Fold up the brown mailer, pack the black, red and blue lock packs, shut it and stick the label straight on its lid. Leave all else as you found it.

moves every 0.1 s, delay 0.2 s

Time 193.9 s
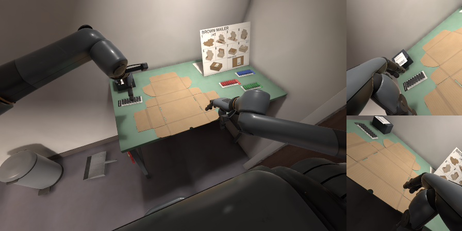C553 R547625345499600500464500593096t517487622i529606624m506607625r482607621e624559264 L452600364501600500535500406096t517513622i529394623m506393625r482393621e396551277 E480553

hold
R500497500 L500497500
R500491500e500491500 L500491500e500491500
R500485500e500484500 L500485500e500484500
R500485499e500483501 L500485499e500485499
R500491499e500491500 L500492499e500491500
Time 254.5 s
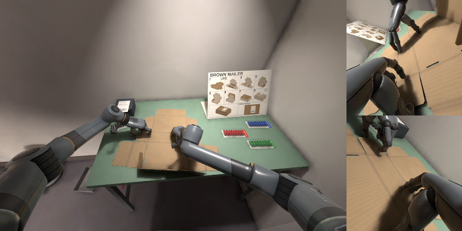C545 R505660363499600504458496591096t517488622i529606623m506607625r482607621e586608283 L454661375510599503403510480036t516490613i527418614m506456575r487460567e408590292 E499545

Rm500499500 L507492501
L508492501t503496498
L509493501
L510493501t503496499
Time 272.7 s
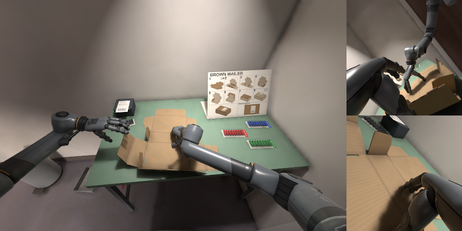C545 R504660363499600504458496591096t517488621i529606623m506607625r482607621e586608283 L435627347559581506420559492096t517513622i529395624m506394625r482396622e384588262 E499545

Rt503504501
hold
Rt500500501m500499500
Rm500490499r501494501
Rt500499500m500459490r503467498
Ri500499500m500442468r505439475
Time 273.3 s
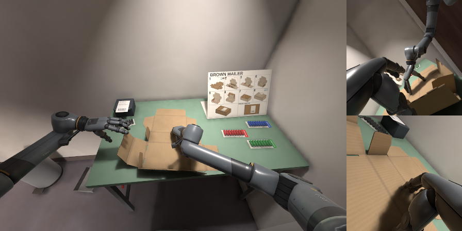C545 R504660363499600504458496591096t517488622i529606623m506606624r482607621e586608283 L435627347559581506420559492096t517513622i529394623m506393625r482393621e384588262 E499545

Rm500448455r504446454
Rm500478467r502471452
R504512497r500493474
Rm500498493
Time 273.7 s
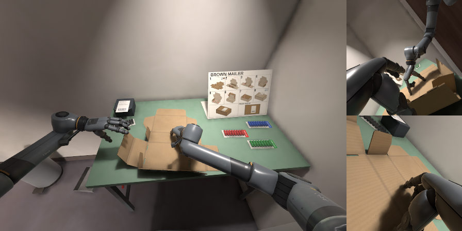C545 R504661363499600502458498591073t516486621i529606623m506547586r487542586e586608283 L435627347559581506420559492096t517513622i529394623m506393625r482393621e384588262 E499545

Ri500498501m500499495r500500495
hold
Rt502501500i500497501
hold
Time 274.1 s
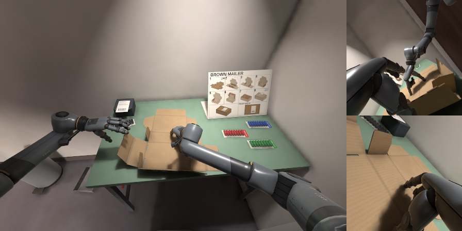C545 R504661363499600502458498591072t516487622i529607623m506544576r487540568e586608283 L435627347559581506420559492096t517513622i529394623m506393625r482393621e384588262 E499545

Ri499497501
Ri500496501
Rt503502501 Le496490502
Rt503503501 Le492480504
R503512497i500496501 Le491476505
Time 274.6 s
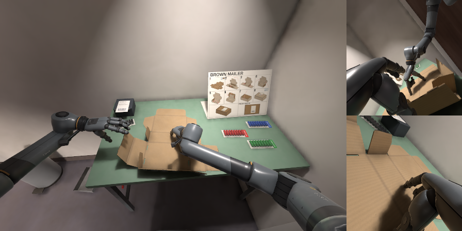C545 R504661363499600501458498591072t516487621i529607623m506544575r487540567e586608283 L435627347559581506420559492096t517513622i529394623m506393625r482393621e384588262 E499545

Rt503504501i500494502 Le493477506
Rt503504501i499493502 L500500501e494477506
Rt503504501i499492502 Le495477507
Ri499491503 Le497480508
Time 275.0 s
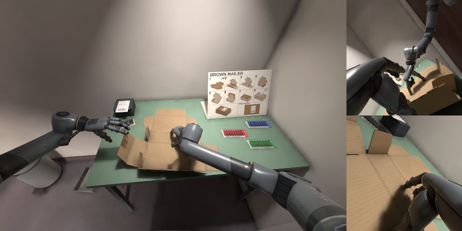C545 R504661363499600501458498591070t517488621i529605623m506544575r487540567e586608283 L435627347559581506420559492096t517513622i529394624m506393625r482393621e381579264 E499545

Ri499490503 Le498479507
Ri499489503 L499501501e499479509
Le500480509
Ri499490502 Le501481509
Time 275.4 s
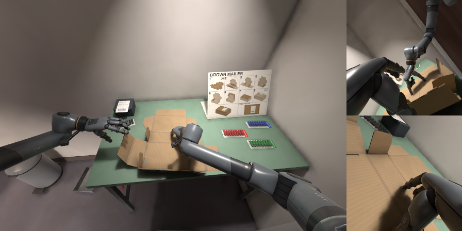C545 R504661363499600502458498591069t517488621i529603624m506544575r487540567e586608283 L435627347559581506420559492096t517513622i529394624m506393625r482393621e379570267 E499545

Ri499490502 Le501483507
Le502483508
L500500502e503484510
Le504483510
